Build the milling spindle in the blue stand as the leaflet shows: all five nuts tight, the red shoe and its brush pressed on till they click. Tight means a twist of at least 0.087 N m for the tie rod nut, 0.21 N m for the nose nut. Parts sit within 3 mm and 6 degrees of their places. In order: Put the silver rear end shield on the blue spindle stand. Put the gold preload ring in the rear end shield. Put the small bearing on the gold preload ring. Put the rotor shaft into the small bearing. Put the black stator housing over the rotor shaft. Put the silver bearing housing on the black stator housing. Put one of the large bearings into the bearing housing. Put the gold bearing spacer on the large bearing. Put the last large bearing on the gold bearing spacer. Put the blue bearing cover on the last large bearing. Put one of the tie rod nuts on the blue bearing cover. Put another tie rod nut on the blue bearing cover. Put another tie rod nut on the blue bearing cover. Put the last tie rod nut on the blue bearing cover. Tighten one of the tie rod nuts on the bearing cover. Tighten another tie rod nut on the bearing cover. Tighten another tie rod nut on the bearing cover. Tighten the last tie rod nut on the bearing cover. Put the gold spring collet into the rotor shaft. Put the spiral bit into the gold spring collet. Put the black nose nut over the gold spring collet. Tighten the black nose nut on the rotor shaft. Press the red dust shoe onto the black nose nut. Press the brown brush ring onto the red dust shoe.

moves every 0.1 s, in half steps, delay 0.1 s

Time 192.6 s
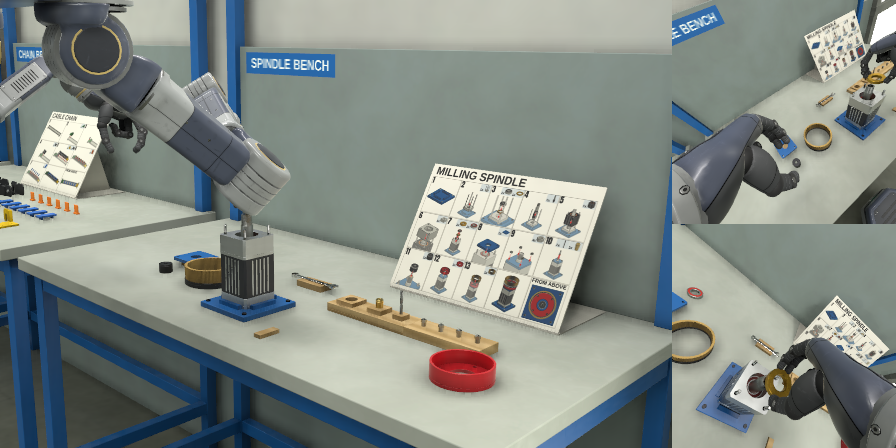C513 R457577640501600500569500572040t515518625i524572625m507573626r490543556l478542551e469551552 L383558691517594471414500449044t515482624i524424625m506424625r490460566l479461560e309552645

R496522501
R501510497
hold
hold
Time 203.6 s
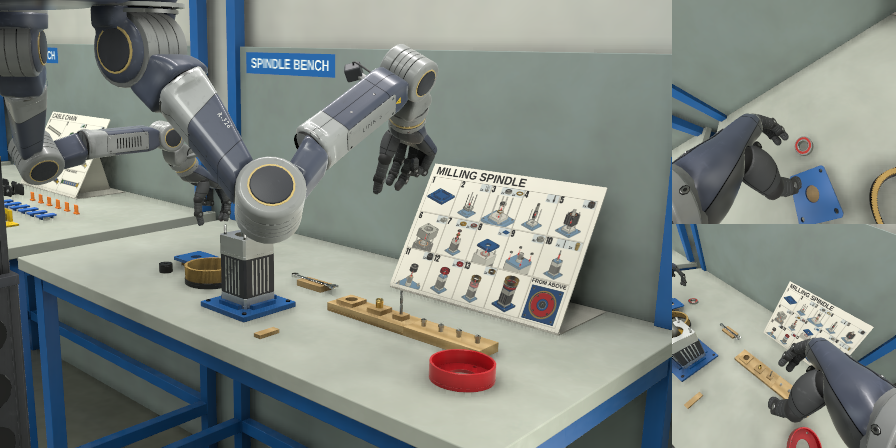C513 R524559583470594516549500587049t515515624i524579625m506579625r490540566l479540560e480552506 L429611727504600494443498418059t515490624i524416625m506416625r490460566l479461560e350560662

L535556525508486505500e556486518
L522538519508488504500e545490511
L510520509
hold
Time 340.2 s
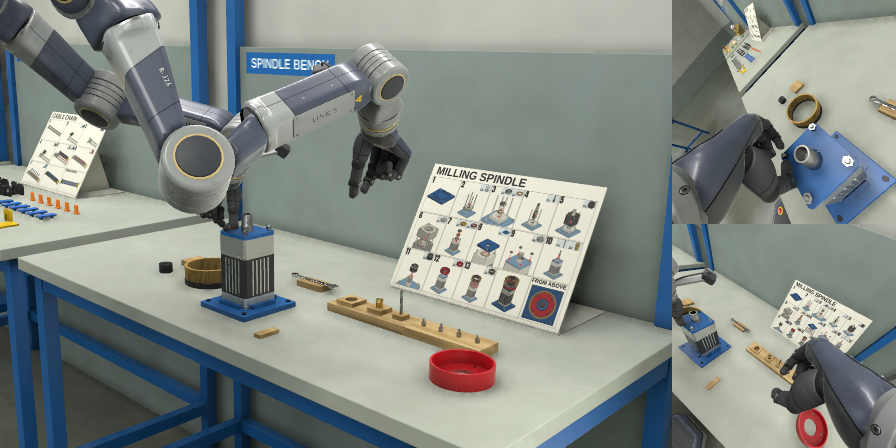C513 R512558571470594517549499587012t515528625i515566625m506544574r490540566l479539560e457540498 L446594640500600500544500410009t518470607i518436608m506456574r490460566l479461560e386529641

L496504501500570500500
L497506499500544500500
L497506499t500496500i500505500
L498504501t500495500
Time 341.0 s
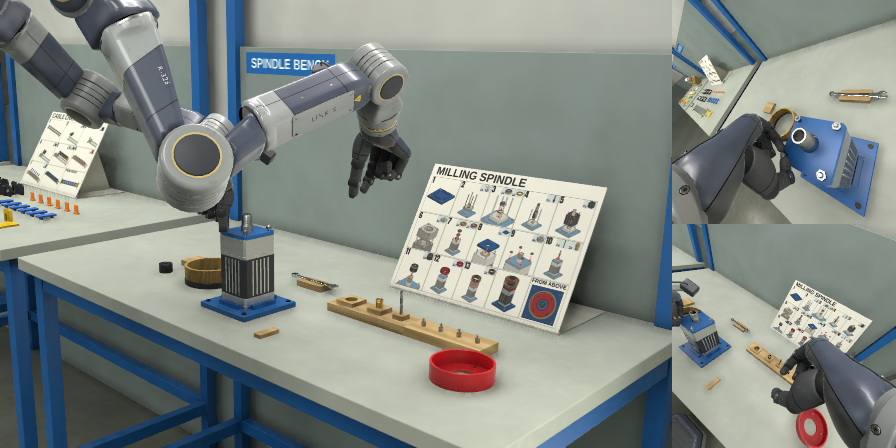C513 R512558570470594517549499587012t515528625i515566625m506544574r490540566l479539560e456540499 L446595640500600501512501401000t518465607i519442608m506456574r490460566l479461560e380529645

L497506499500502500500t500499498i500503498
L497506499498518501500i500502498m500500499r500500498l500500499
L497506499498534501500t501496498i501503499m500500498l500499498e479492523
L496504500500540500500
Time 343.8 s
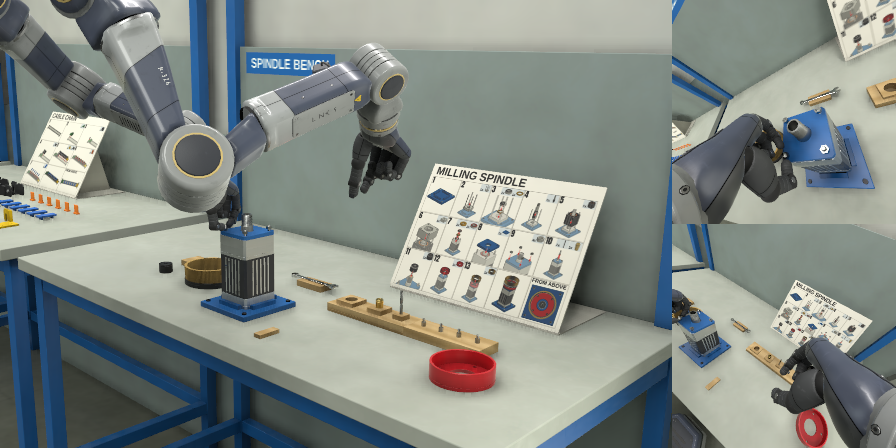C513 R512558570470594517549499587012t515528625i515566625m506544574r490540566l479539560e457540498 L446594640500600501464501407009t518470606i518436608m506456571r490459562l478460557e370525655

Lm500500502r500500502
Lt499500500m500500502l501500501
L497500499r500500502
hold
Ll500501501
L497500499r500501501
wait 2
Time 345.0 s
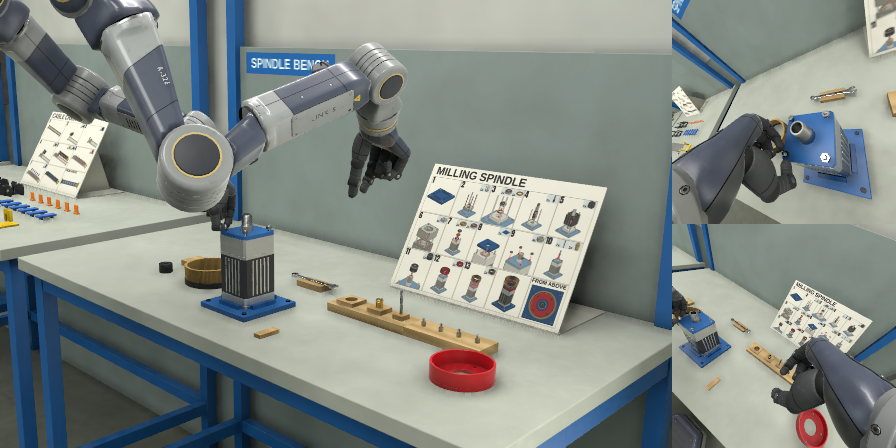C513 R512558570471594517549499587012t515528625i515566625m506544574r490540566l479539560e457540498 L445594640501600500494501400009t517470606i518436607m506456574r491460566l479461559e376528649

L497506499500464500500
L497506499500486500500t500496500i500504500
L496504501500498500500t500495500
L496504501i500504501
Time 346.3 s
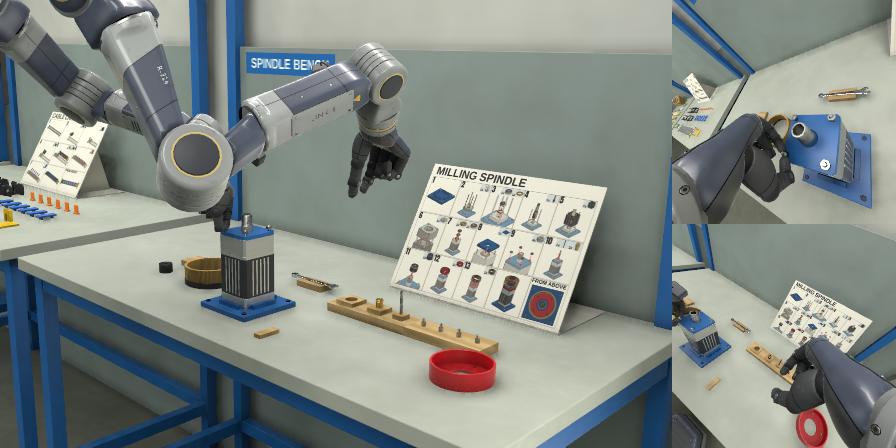C513 R512558571471594517549499587012t515528625i515566625m506544574r490540566l479539560e456540499 L445595640500600501486501401000t518465605i519443607m506456573r491460565l478461559e373528651

L499504496498542501500i501505499m500500498r499500498l501499498
L500504496498528501500t500495498i501506498m500500498
Lr500500498
L500506494t501494497i501507497m500500499l500500499
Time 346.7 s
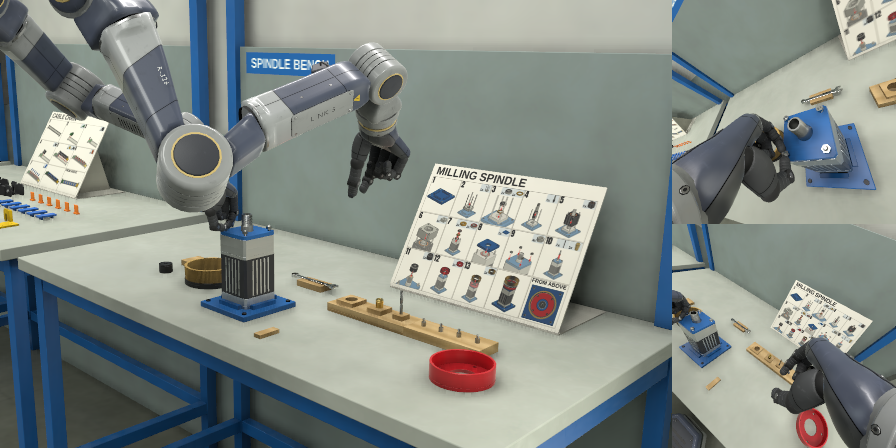C513 R512558571471594517549499587012t515528625i515566625m506544574r490540566l479539560e457540499 L445595641500600501464501407000t518465606i519443607m506456570r490459563l479460557e370526655

hold
Li501506498m500500499
Lt500498499i500502499
L500504494t500501500i500499500m500500501l500500501
Lt500503500i500498500m500500501r500500501
Lt500505502i500496500
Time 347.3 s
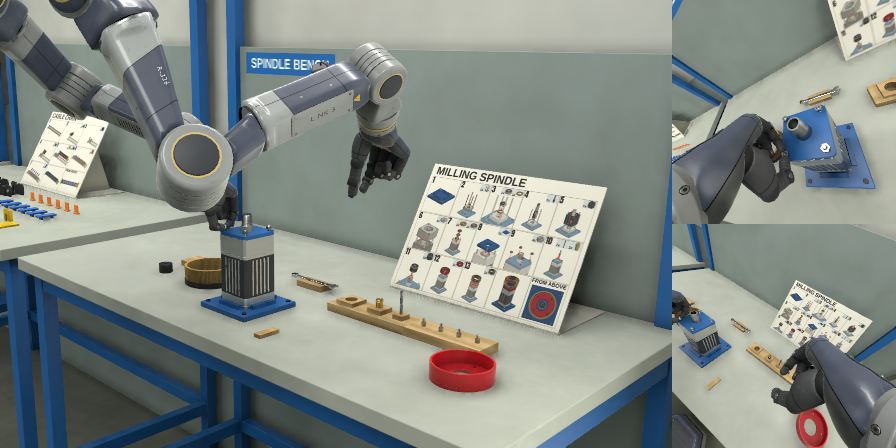C513 R512558571471594517549499587012t515528625i515566625m506544574r490540566l479539560e457540499 L445595640500600500464501407001t517465606i519442607m507456570r490459562l478460556e370526655

Lt500505501i499496501
Lt500503500i499496501
Lt500503500
Li500497501
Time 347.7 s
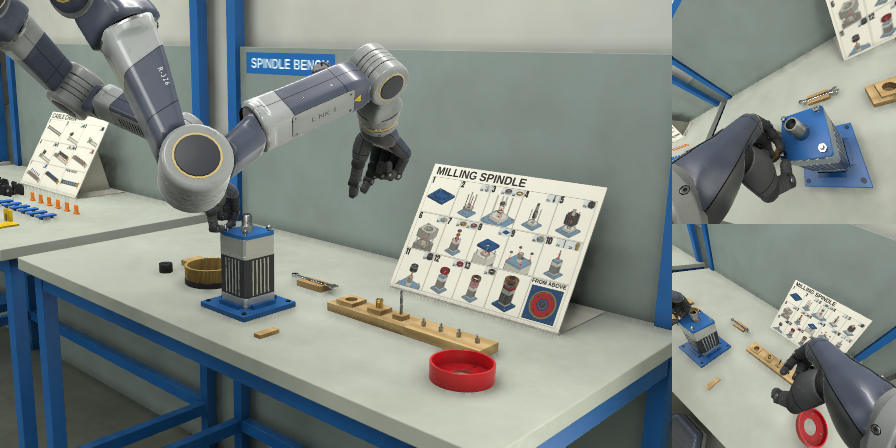C513 R512558570470594517549499587012t515528625i515566625m506544574r490540566l479539560e457540498 L446595640500600500463500407007t517470606i518439606m507456570r490459563l478460557e370526655

L496498500t501500500
L496492500
Lt500499500i500498501
Lm500500502r500500501l501500501
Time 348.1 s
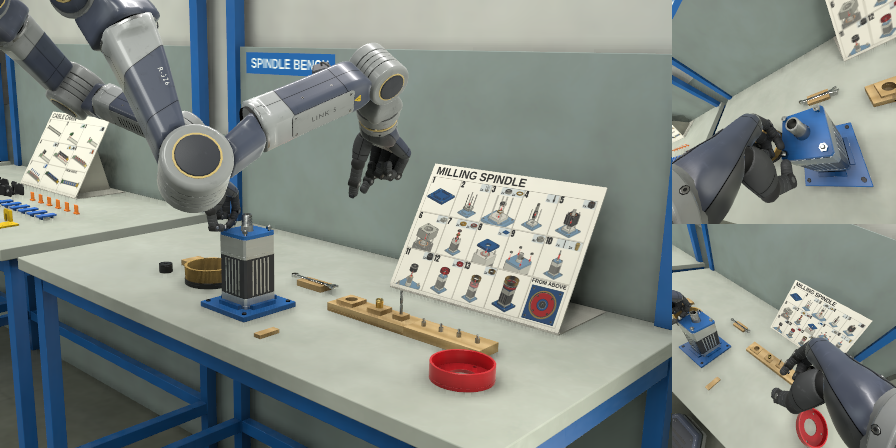C513 R512558571470594517549499587012t515528625i515566625m506544574r490540566l479539560e457540498 L446594640500600500463500407008t518470606i518437607m507456570r490459563l478460557e370526655

Lm500500503r500500502
Ll500500502
L497498499500496500500i499500500m500500502r500500502
L498496501500474500500
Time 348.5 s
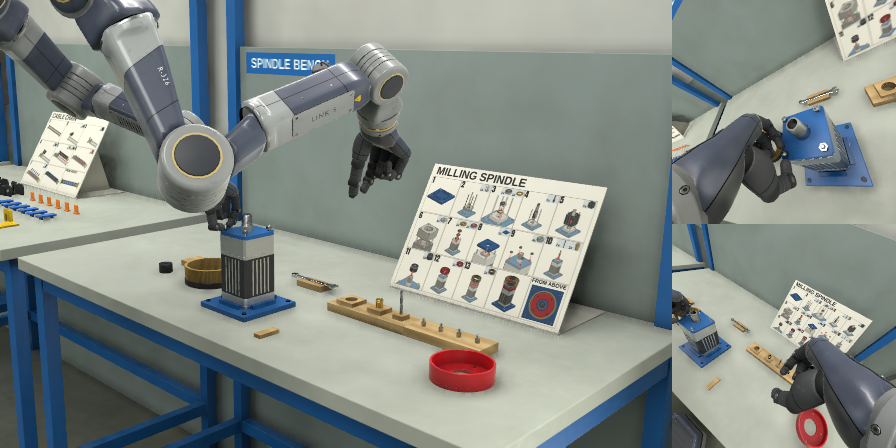C513 R512558570470594517549499587012t515528625i515566625m506544574r490540566l479539560e457540498 L446594640500600500464500407008t518469606i518436608m507456573r490459565l478460559e370526655

L500496500500450500500e537512469
L499502498500440500500l501501501
L499504498502442499500
L497506497500464500500r500500501
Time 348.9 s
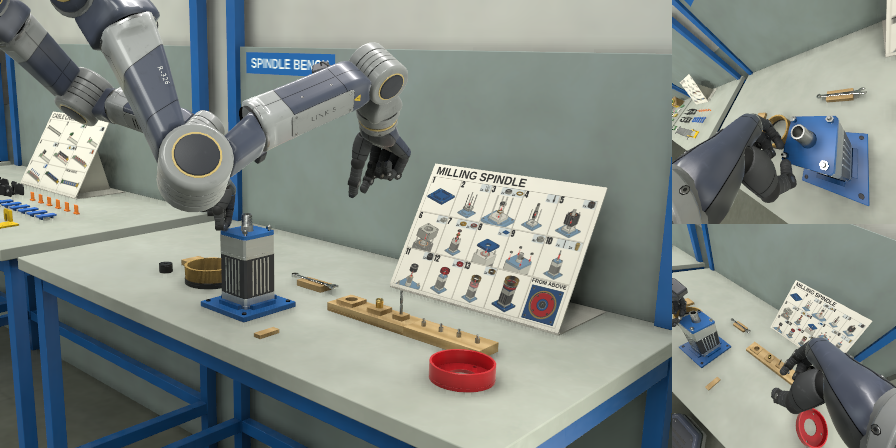C513 R512558570470594517549499587012t515528625i515566625m506544574r490540566l479539560e456540499 L446594640500600500504500400008t518469606i518436608m507457574r490459565l479461560e378529647

L496506500500488500500t500496500i501504500
Li501505500
L496504501500500500500
Lt500498501i500504501
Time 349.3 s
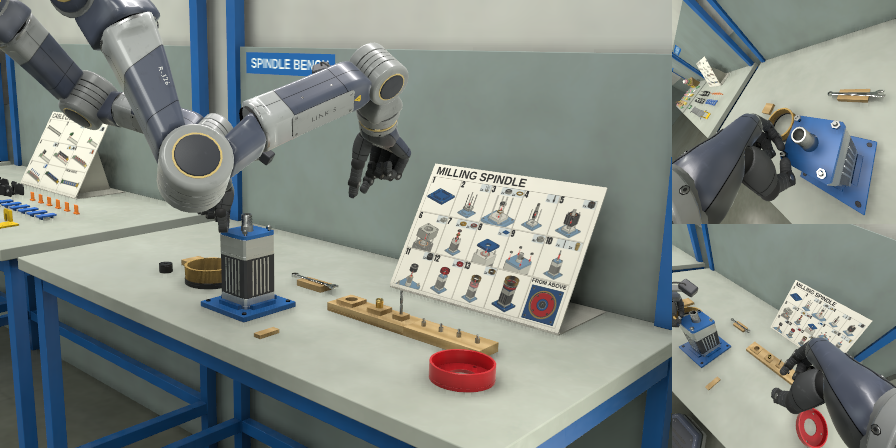C513 R512558570471594517549499587012t515528625i515566625m506544574r490540566l479539560e456540499 L446595640500600501510501401002t518466606i519441607m507457574r490459566l479461560e379529645

Li500504501
Lt500501501i500504501
L499504496500504500500t500502500i500499500
L497506497500520500500t501498498i501503498m500500499r500500499l500500499e490494514
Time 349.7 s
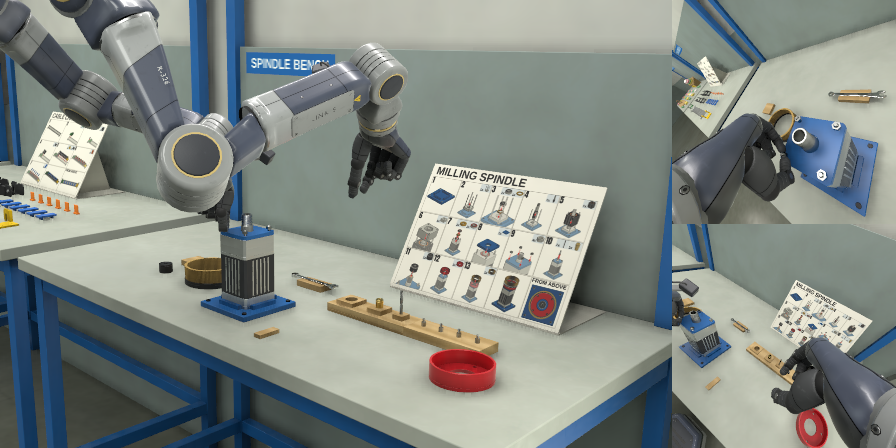C513 R512558570470594517549499587012t515528625i515566625m506544574r490540566l479539560e456540499 L446595640500600501510501401000t517465607i519443608m507457574r490459566l479461560e379529645

L497506499498536501500t501497498i501504498r500500498l500499498
L497504499498544501500t500497499m500500498
L499502496500546500500t500497499r500500498
L499504496500546500500t500496498m500500498r500500498l500500499
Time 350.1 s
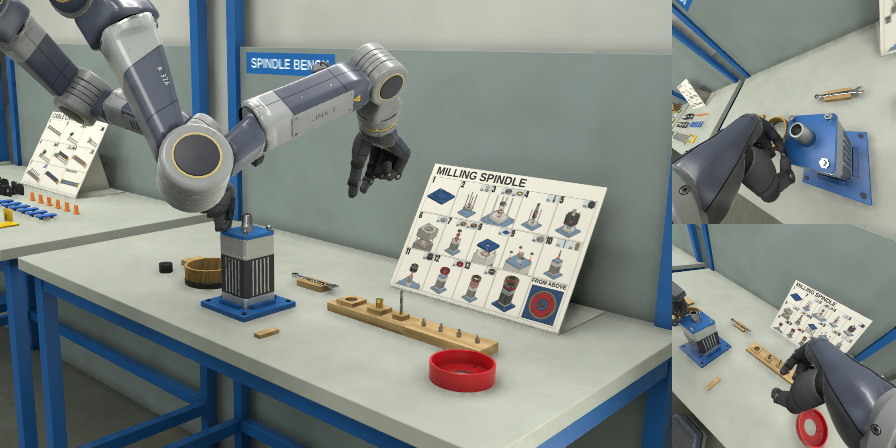C513 R512558571470594517549499587012t515528625i515566625m506544574r490540566l479539560e457540499 L446595640500600501481501402000t518465606i519443607m507456572r490459564l479460558e374528651

L499504496498542501500t500495498i501505498l500500498e474484527
L497504497498528501500i501506498m500500498
hold
Lt500493497i501507497r500499499
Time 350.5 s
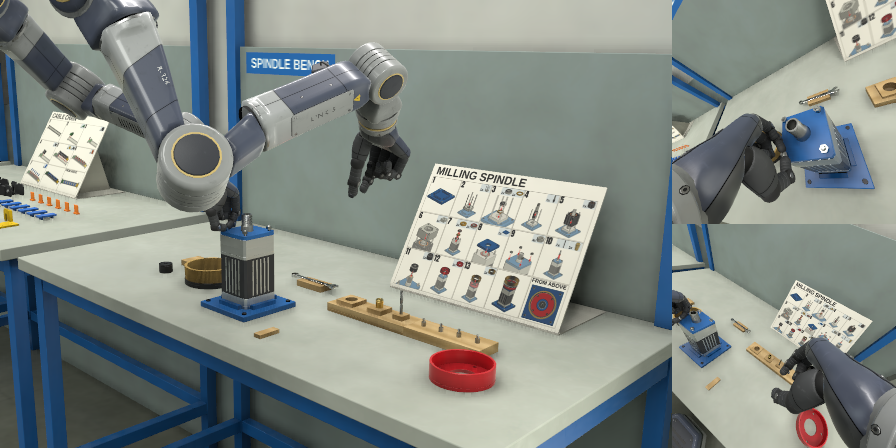C513 R512558570471594517549499587012t515528625i515566625m506544574r490540566l479539560e457540499 L446595640500600501462501407000t519465606i519443607m507456570r490459563l478460556e370525655

hold
Lt500494497i501506497m500500499r500500499
Lt500498499i500502499m500500499r500501500
L499504496t500501500i500499500m500500501r500501501
Lt500503500i500498500m500500501
Lt500504502i500496501
L497502497t500504501
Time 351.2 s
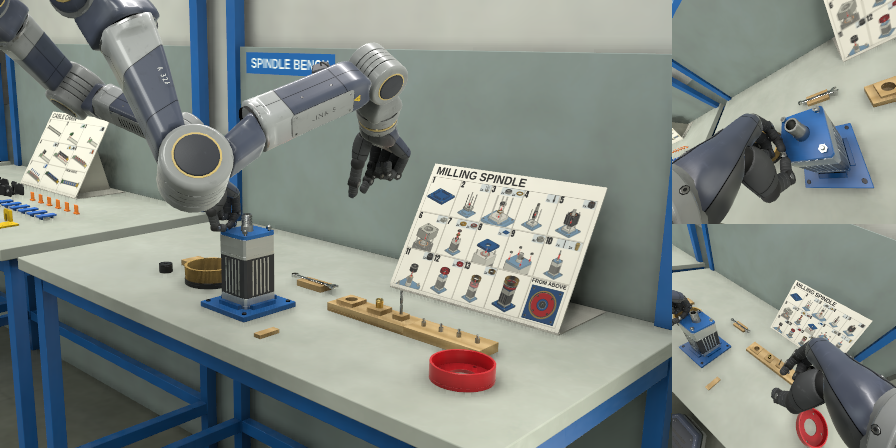C513 R512558570470594517549499587012t515528625i515566625m506544574r490540566l479539560e457540499 L446595640500600500462500407003t518467606i519442606m507456570r490460563l478460556e370526655

Li499496501
Lt500503500i499496501
Lt500503500
L496496500t500502500i500497501
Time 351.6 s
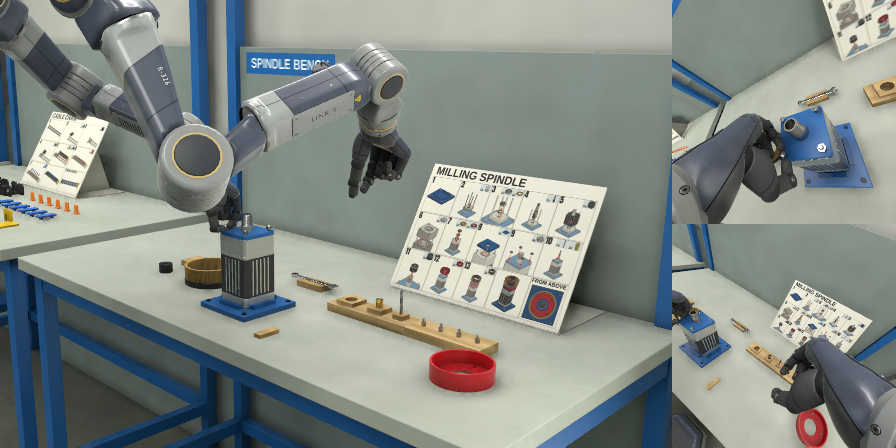C513 R512558570470594517549499587012t515528625i515566625m506544574r490540566l479539560e457540498 L446595640500600500462500407008t518470606i518439607m507456570r490460563l478460556e370526655

L496492500t500499500i500497501
L496492501l500500501
Lm500500502r500500502l500500502
L497498499t499500500i499500500m500500503
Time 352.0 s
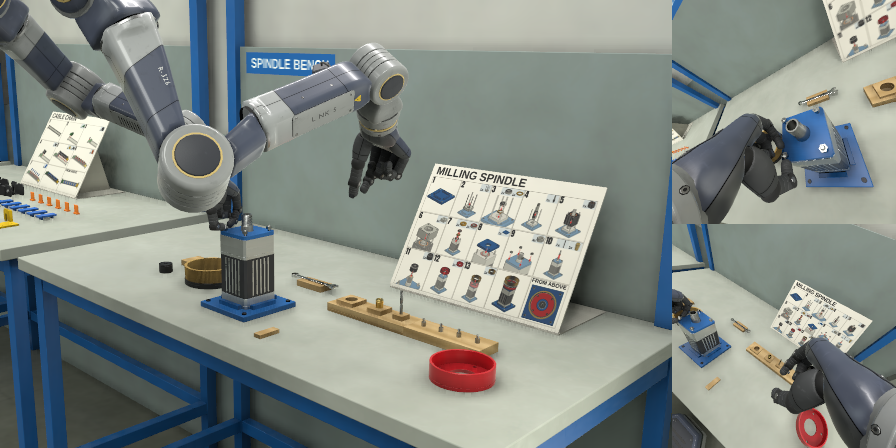C513 R512558570470594517549499587012t515528625i515566625m506544574r490540566l479539560e457540498 L446594640500600500462500408008t518470606i518436608m507456571r490460564l478460557e370525655

Lm500500503r500500502
L497500499500496500500r500500502l501500501
L496498500500470500500m500500501
L495498498500442500500e540518464
L497502497500430500500l500501501
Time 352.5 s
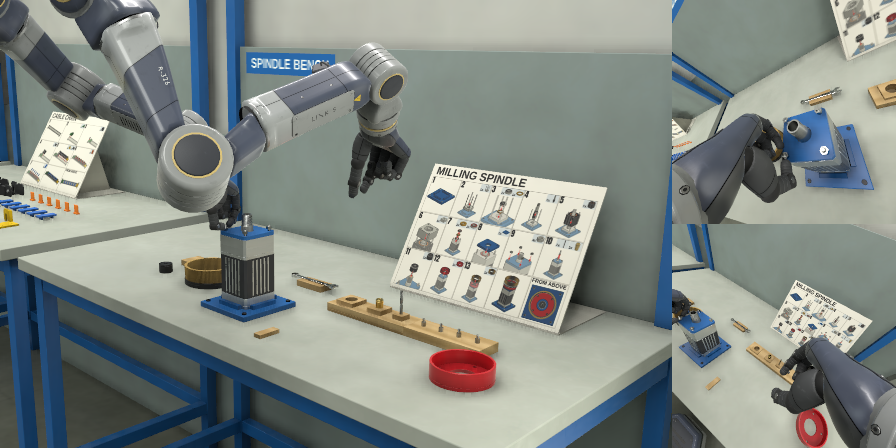C513 R512558570471594517549499587012t515528625i515566625m506544574r490540566l479539560e457540498 L446593640500600500471500404008t518470606i518436608m507457573r490460566l479460559e371526653

L499504496500434500500
L497506497500458500500m499500501
L496506500t500496500i500504500
L494504502t500495500i501505500
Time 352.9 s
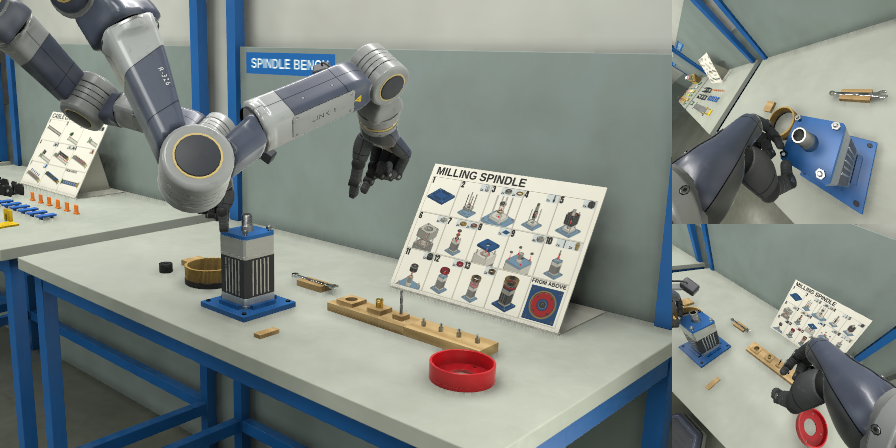C513 R512558570470594517549499587012t515528625i515566625m506544574r490540566l479539560e457540498 L446594639500600500515500401008t518470606i518436608m507457574r490460566l479461559e380530645

L494504502
Li500504501
Li500504501
L499504498t500503500i500504501
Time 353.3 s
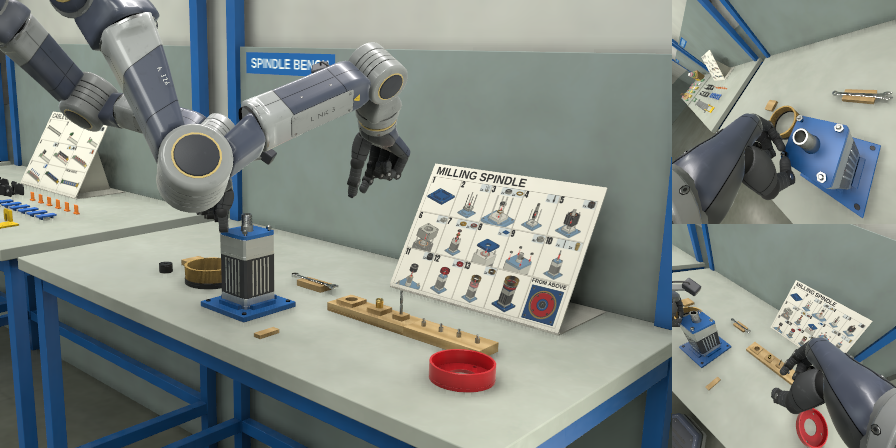C513 R512558571471594517549499587012t515528625i515566625m506544574r490540566l479539560e456540499 L445595640500600500516500401001t518465606i519441607m506457574r490460566l479461559e380530644

Lt500504500i500504500
Lt500498499i500503499
Lm500500498r500500499l500499499
Lt500495499r500500498l500499498
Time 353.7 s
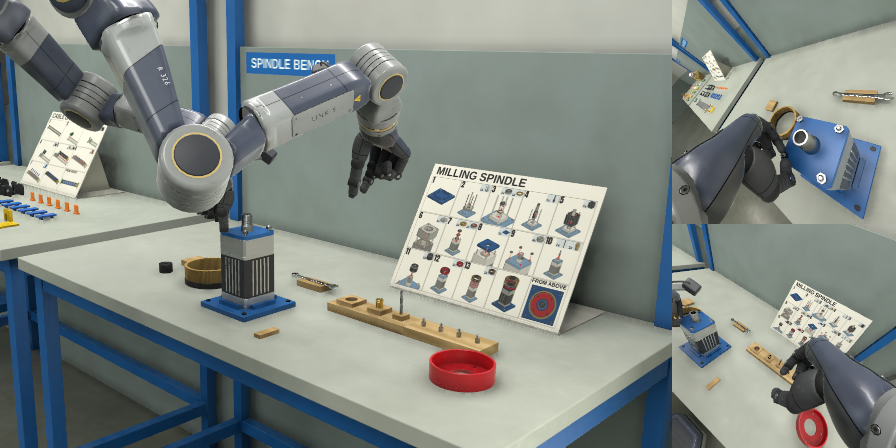C513 R512558571470594517549499587012t515528625i515566625m506544574r490540566l479539560e457540499 L446595640500600501516501401001t517466606i519444607m506457574r490460566l479461559e380530644

Li501503499m500500497
L499504496500504500500t501497499r500499498l501500498
L497504497500516500500t501496498i501504498r500499498e495494510
L499504496498528501500i501505498m500500499
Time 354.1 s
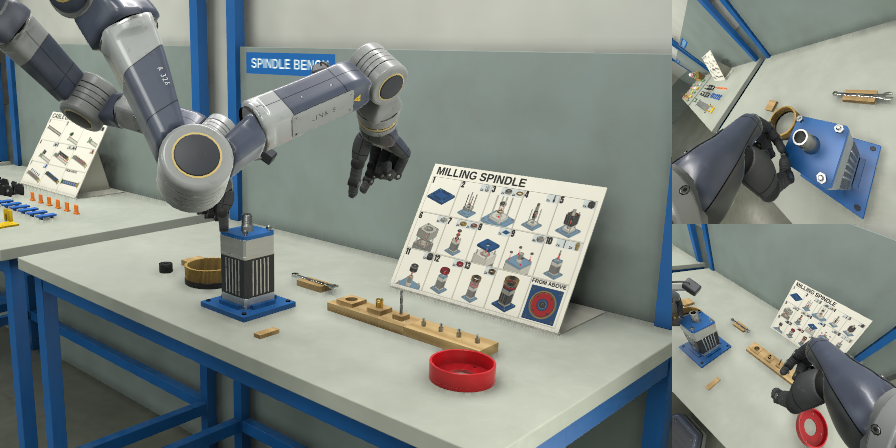C513 R512558570470594517549499587012t515528625i515566625m506544574r490540566l479539560e457540499 L446595640500600501515501401000t518465606i519443607m506457571r490460564l478460557e380530644

L499504496498532501500t500495498i500506498m500500499
L499504496500532500500i501507498r500500499l500500499
L499504496500522500500t500494497i501507497m500500499
Lt500493497i502508497r500500499
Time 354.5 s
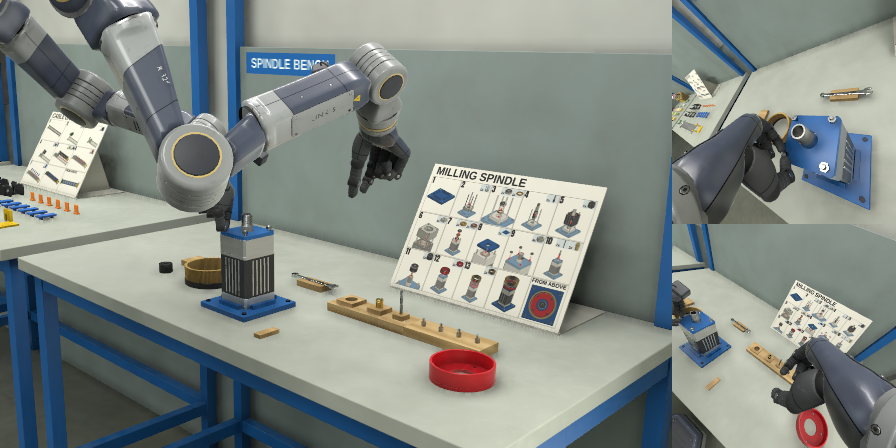C513 R512558571471594517549499587012t515528625i515566625m506544574r490540566l479539560e457540499 L445595640500600501493501400000t518464606i519443607m506457570r490459562l479461556e375529649

hold
Lt500492496i502509495m500499499r499500499l500499499
L499504496498506501500
L499504496498520501500
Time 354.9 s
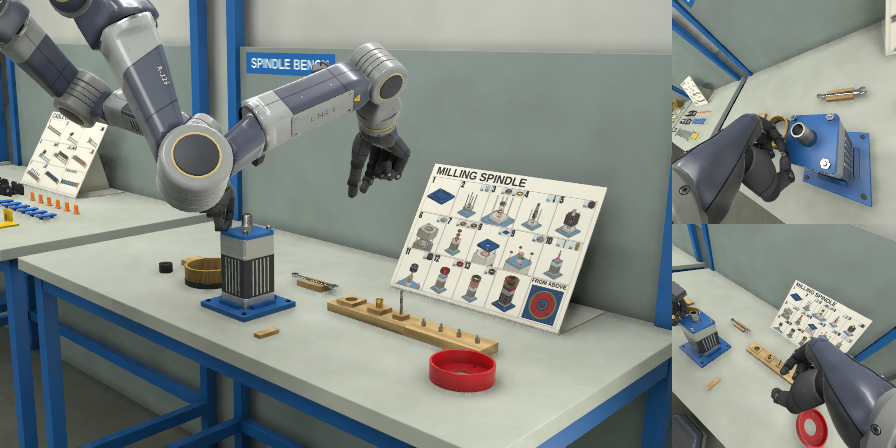C513 R512558570471594517549499587012t515528625i515566625m506544574r490540566l479539560e457540499 L445595640500600501492501400000t518464606i520443607m506456569r490459561l479460555e375529649

L499504496500532500500t501491495i500510494m500500499r500499499e482490520
L499504496500526500500
L499504496t501489495i501512494m500500498r500499499l500500499
hold
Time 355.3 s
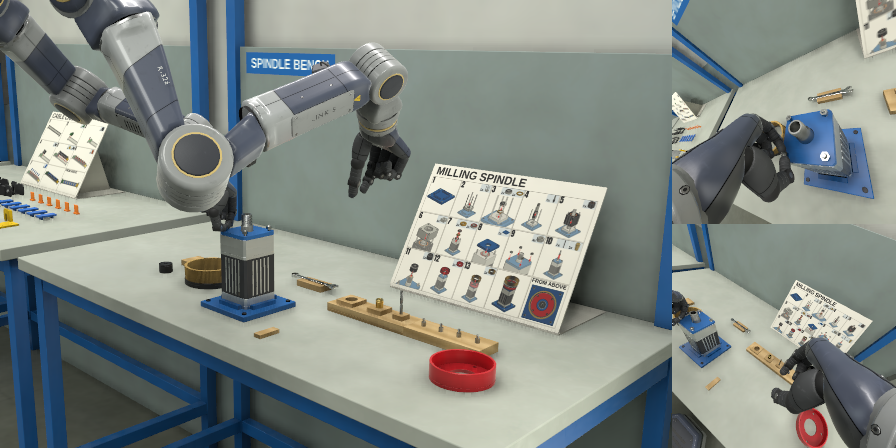C513 R512558571470594517549499587012t515528625i515566625m506544574r490540566l479539560e457540499 L446595640500600501477501403000t518464606i519444607m506456568r490459561l478460555e373527652

Lt501488494i502512493r500500499
L499504496498506501500t502487493i503513492r500500499l501500499
L499504496498520501500
L499504496500532500500t502486492i500514491m500500499r500500499
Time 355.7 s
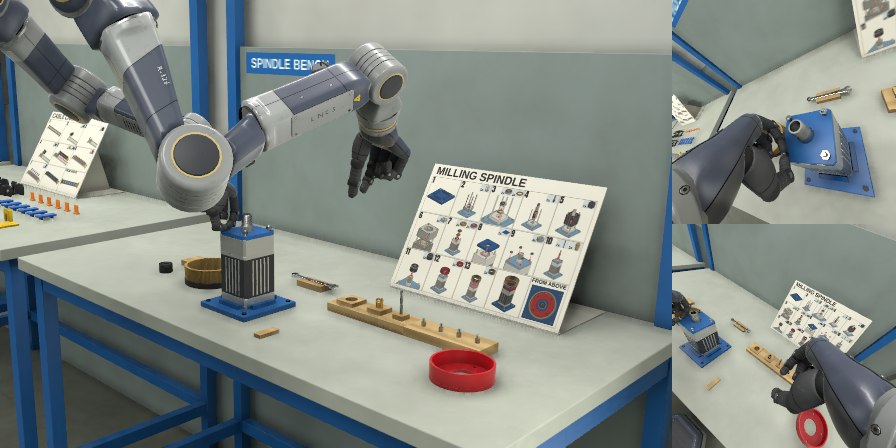C513 R512558570471594517549499587012t515528625i515566625m506544574r490540566l479539560e457540499 L446595640500600501473501404000t517464606i520444607m506456567r490458559l478460554e371527653

L497504497500524500500
Lt503485491i503515490r500499499
hold
Lt502484490i502516489m500500499r500499499l500499499
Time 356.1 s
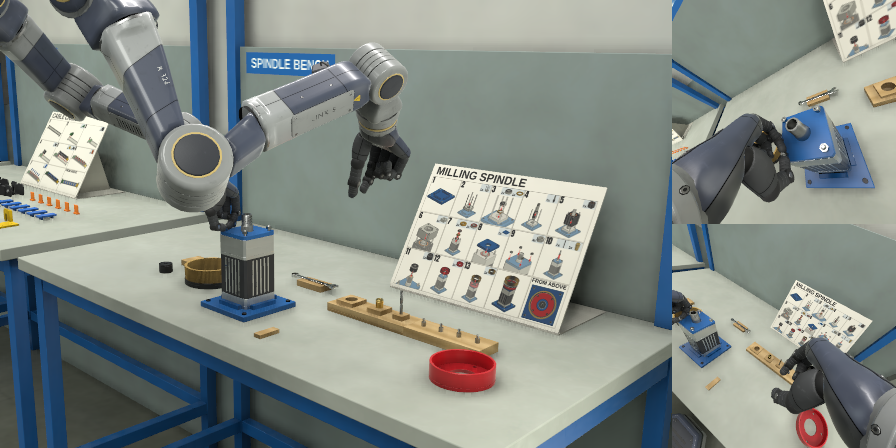C513 R512558571471594517549499587012t515528625i515566625m506544574r490540566l479539560e457540499 L446595640501600501462501408000t518464606i519444607m506456566r490458559l479460553e369526655

L496504495499506503500
L496504495499516503500t503483490i503517489r500500499
L499504496500528500500e487486518
L497504497500534500500t502482489i503518488m500499499r500500499l500500499
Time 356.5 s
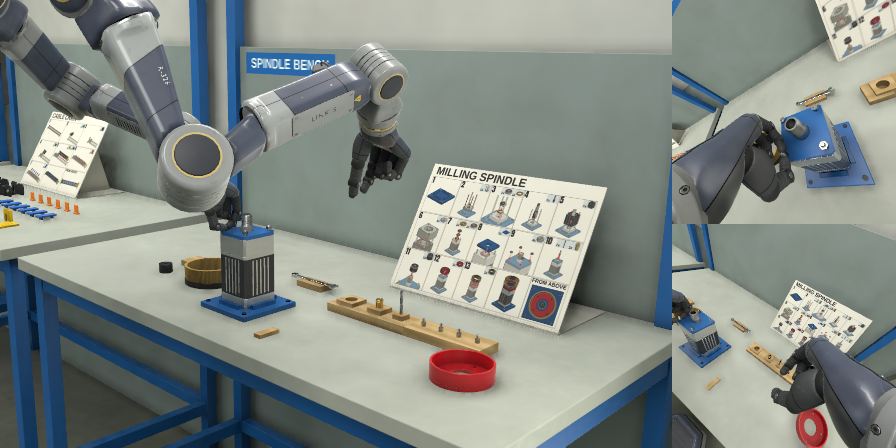C513 R512558570470594517549499587012t515528625i515566625m506544574r490540566l479539560e457540499 L446595640500600501455501410000t518464606i519444607m506456565r490457558l478459552e368526655

L497504497498534501500t503481488i504518487
L497506497498522501500
Lt502480487i505520486m500500499r500499499
hold
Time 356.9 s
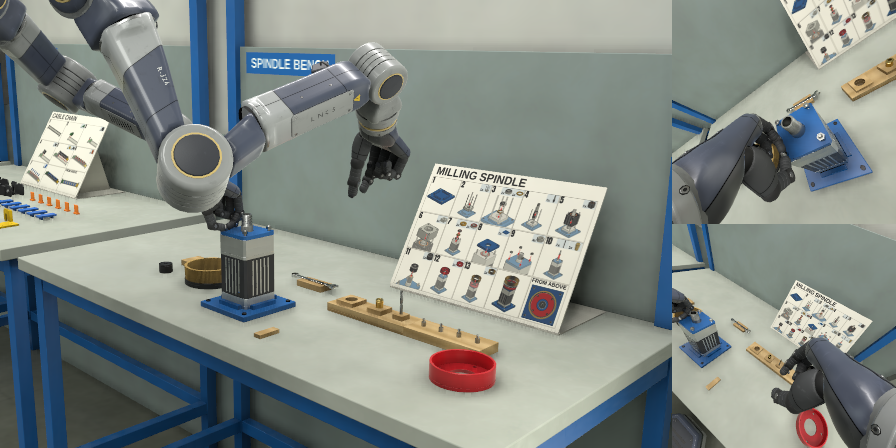C513 R512558570471594517549499587012t515528625i515566625m506544574r490540566l479539560e457540498 L446595641501600500440501420000t519464606i519443608m506455563r490457557l478459551e364523659

hold
Lt500489494i502511494
L496504495t500499500i500501500m500500501r500501500
Lt500502500i500499500
Lt500504501i500497500
Lt500505500i499496500
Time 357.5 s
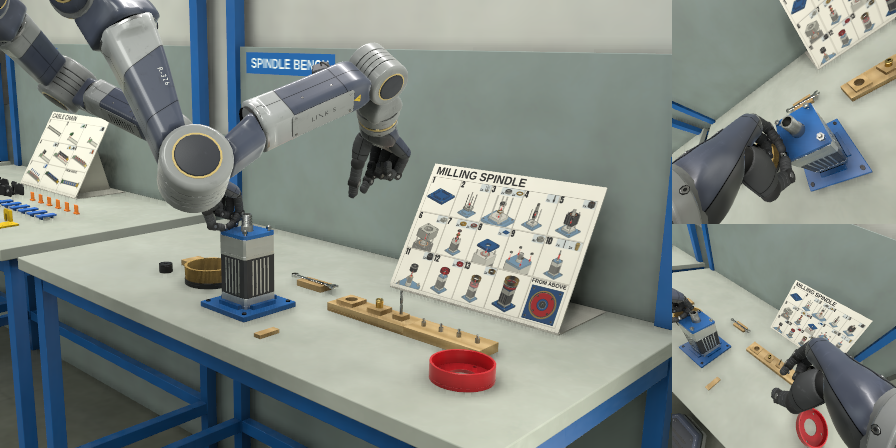C513 R512558571470594517549499587012t515528625i515566625m506544574r490540566l479539560e457540498 L446595640500600500440500420002t519466606i519443607m506455564r490458557l478459551e364523659

Lt500505501i499494501m500500502r500501502l500500501
Lt499505501i499493501m500501505l500501504
L497502499t499501500i499493501m500500506r500501506l500501503
L498500501i499494502l501502505
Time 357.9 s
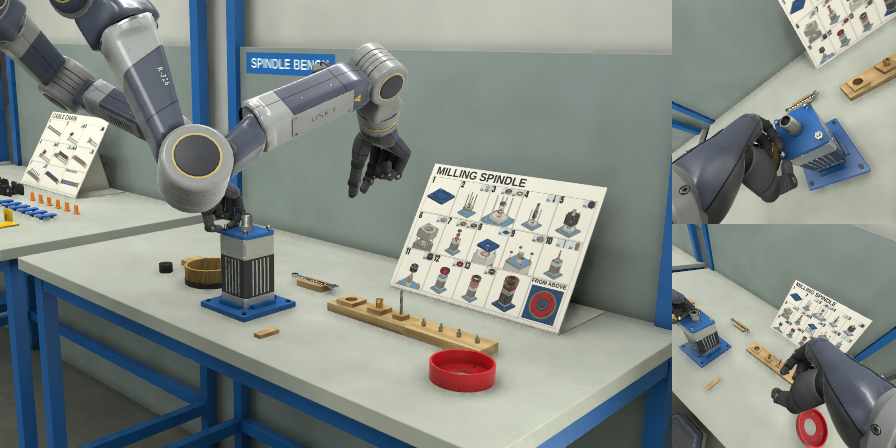C513 R512558570470594517549499587012t515528625i515566625m506544574r490540566l479539560e457540498 L446595640500600500440500420009t518471607i518438607m506456567r490459558l478459554e364523659

L498494501m500500502l500500503
L497490499500482500500m500500502r500500502e516502492
L497492499500448500500i500500501m500501504r500500502l500500502e538520471
L497496497500424500500i501503499e553532453
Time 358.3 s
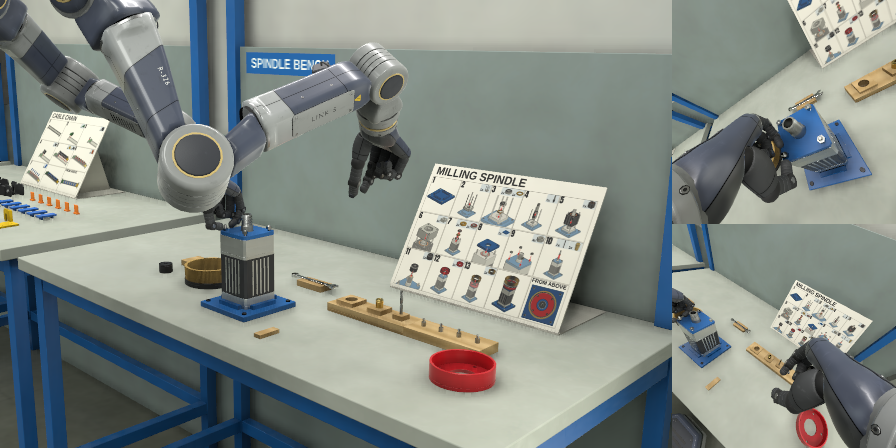C513 R512558571471594517549500587012t515528625i515566625m506544574r490540566l479539560e457540498 L446593640500600500455500411011t518470606i517433609m506456572r490459564l478460557e368524656

L496500495500416500500m500500502r500500502
L496500495501414502500m500500501l501500501e560520443
L497500497501414502500i500501500r500501501
L497500499500416500500
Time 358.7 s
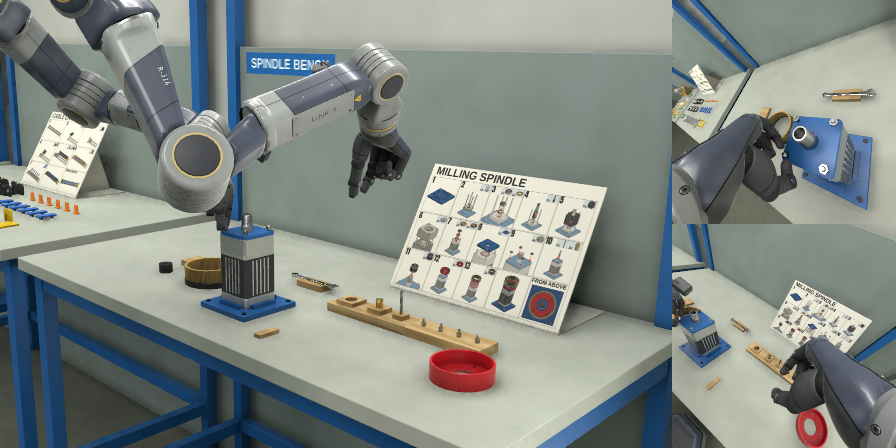C513 R512558570471594517549499587012t515528625i515566625m506544574r490540566l479539560e457540498 L446593639500600500518500402009t518470606i518436608m506456574r490459566l479460559e380530644

L497502499500416500500e555496454
L497502499500436500500l500501500
L497500499502470499500
hold
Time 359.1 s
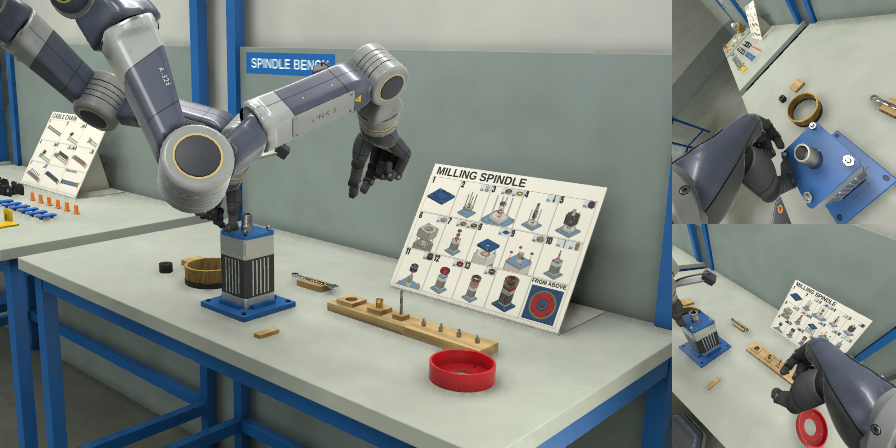C513 R512558570470594517549500587012t515528625i515566625m506544574r490540566l479539560e457540499 L446594639500600500559500419009t518470606i518436608m506456574r490460566l479461559e388529638

L496498500500500500500
hold
L498500501
L499502503
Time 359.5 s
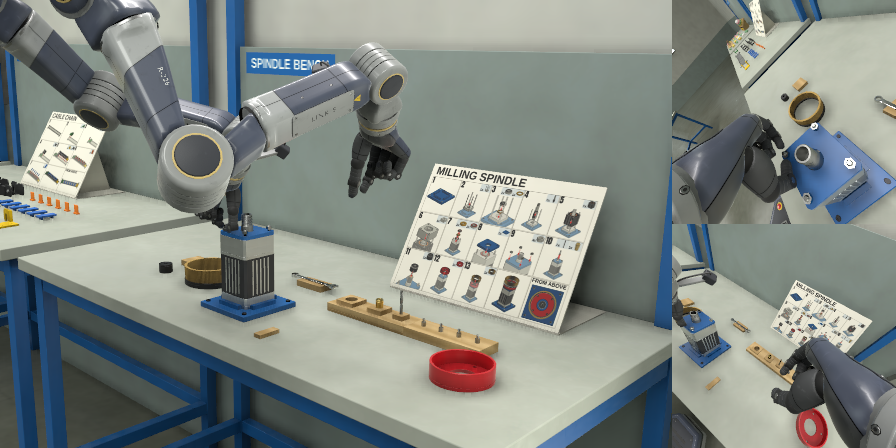C513 R512558570470594517549499587012t515528625i515566625m506544574r490540566l479539560e457540498 L446594639500600500560500420009t518470606i518436608m506456574r490460566l479461559e389529637

L499502503497500499500t500495500i500505500
L496502501
Li500505500
Li500501500
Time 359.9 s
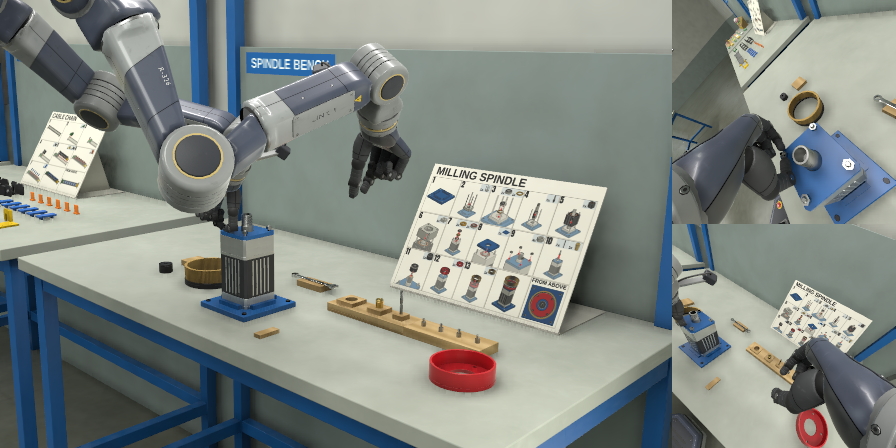C513 R512558570470594517549499587012t515528625i515566625m506544574r490540566l479539560e457540498 L446595639500600499560499420003t518466606i518440608m506456574r490460566l479461559e389529637

hold
Lt500503500i500502499
Lt501495496i502509495m500500498r500500499l500499499
Lt502487492i504516490m500500497r500500497l501500498
Lt502483490i504519487m500500497l501500497
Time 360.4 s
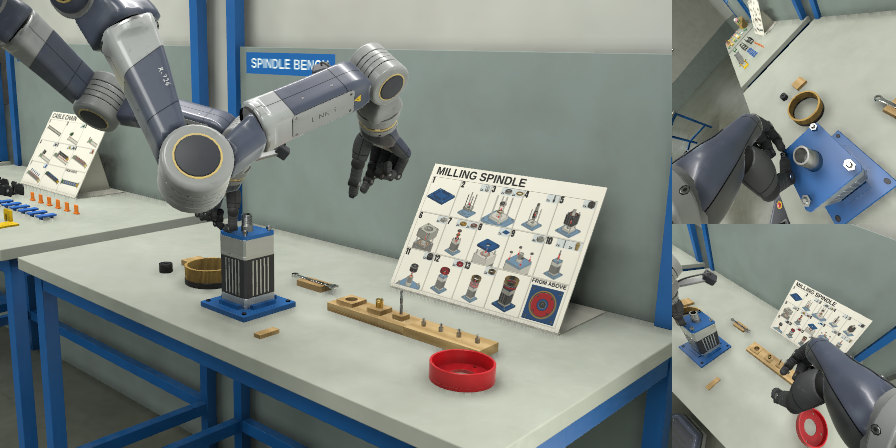C513 R512558571470594517549499587012t515528625i515566625m506544574r490540566l479539560e457540498 L446595640500600499560499420001t518465605i518441608m506456573r490460565l479461558e388529637

Lt502482489i504520486m500500497r500500497l501500497
Li505520486m500500497r500500497
Lt502481488i505522485m500500497r500500497l500500498
Lm500500497r500500497l500500498
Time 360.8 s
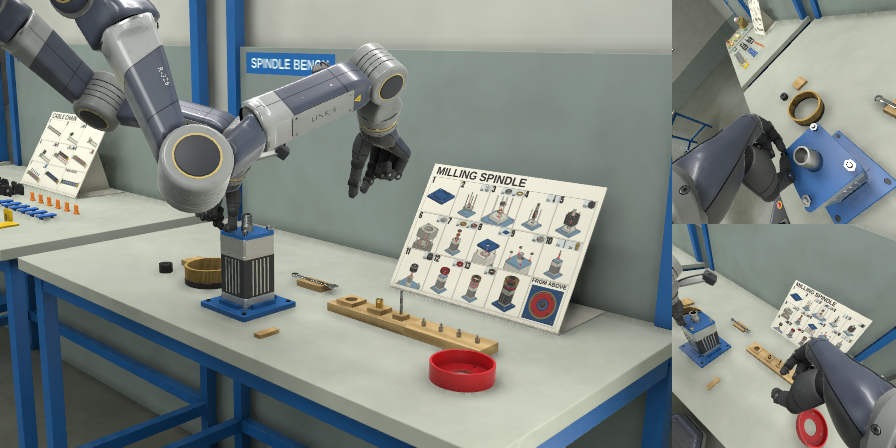C513 R512558570470594517549499587012t515528625i515566625m506544574r490540566l479539560e457540498 L446595639500600499560499420001t518464605i518441608m506456569r491460561l479461555e388529637

Lm500500497r500500497l500500498
Lm500500497l500499498
Lm500500497r499499498l500499498
Lm500500497
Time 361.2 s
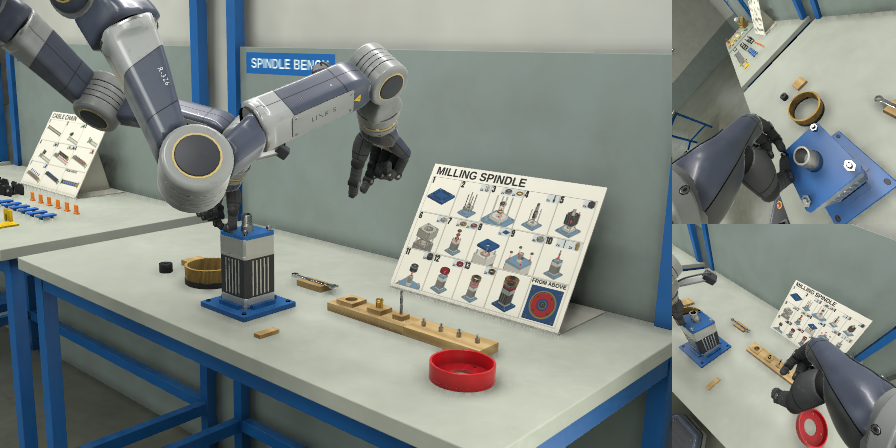C513 R512558570470594517549499587012t515528625i515566625m506544574r490540566l479539560e457540498 L446594640500600499560499420001t518464606i518441609m506456565r490460558l479460553e388529637

Lm500499498l500499499
Lr500499499l500499499
Lm500499499l500499499
Lr500498499l500499499
hold
hold
Lr500499499
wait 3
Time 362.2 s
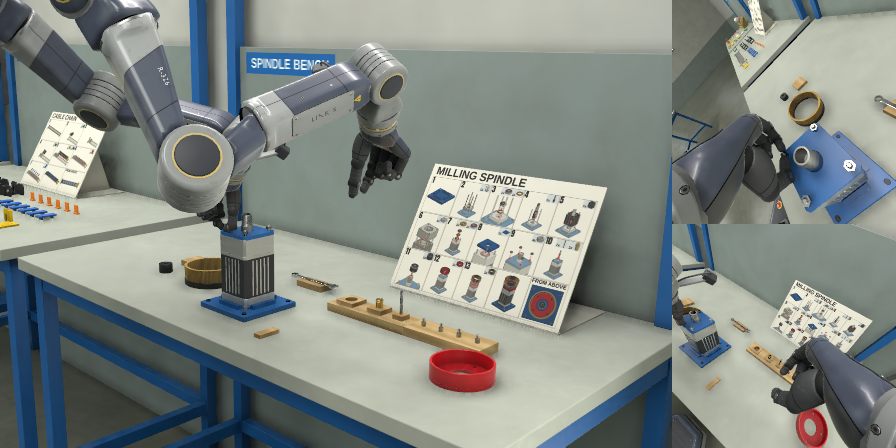C513 R512558570470594517549499587012t515528625i515566625m506544574r490540566l479539560e457540498 L446594640500600499560499420002t518464606i518441609m506455563r490457556l478458551e389529637

hold
hold
hold
Li505522484
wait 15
Lt502481488
hold
hold
hold
hold
hold
hold
L497502499
L497504499
hold
hold
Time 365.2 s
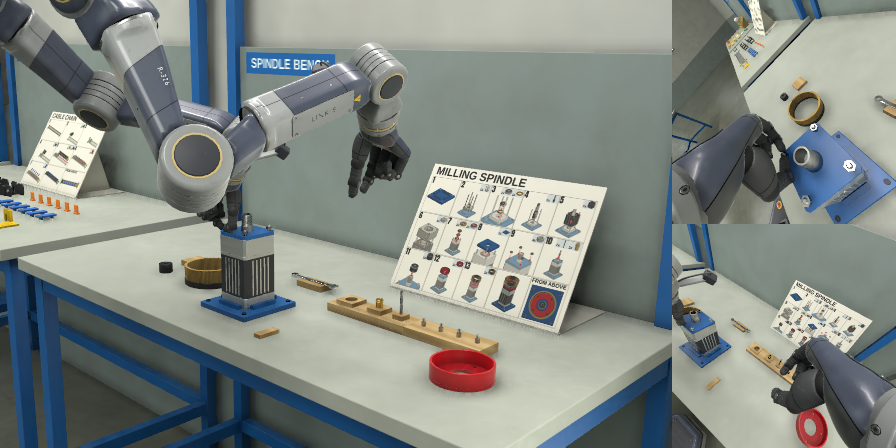C513 R512558570470594517549499587012t515528625i515566625m506544574r490540566l479539560e457540498 L446595640500600500560500420001t518464606i518441609m506455563r490457556l478458551e389529637

hold
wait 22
L497504499500512500500
L497504499500522500500
L497504499500526500500t502481489
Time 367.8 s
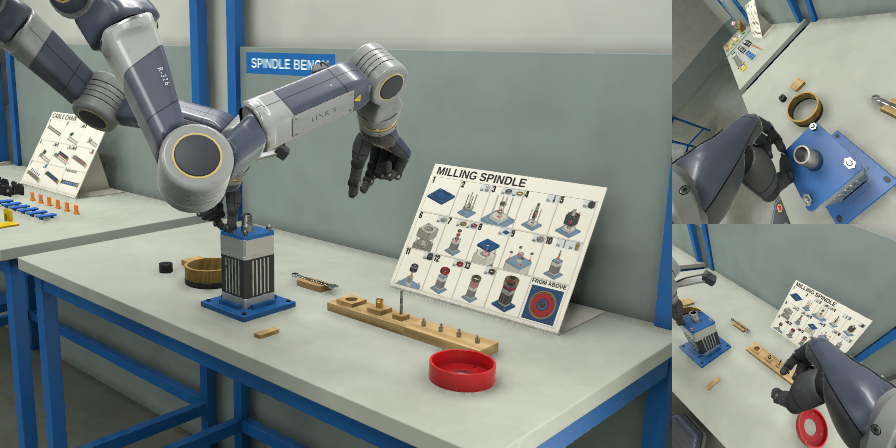C513 R512558570470594517549499587012t515528625i515566625m506544574r490540566l479539560e457540499 L446594640500600500554500416002t518464606i518441609m506455563r490457556l478458551e387530638

L497504499499526498500i505522483
L499504498499526498500
L500506500500526500500
L500506500500518500500
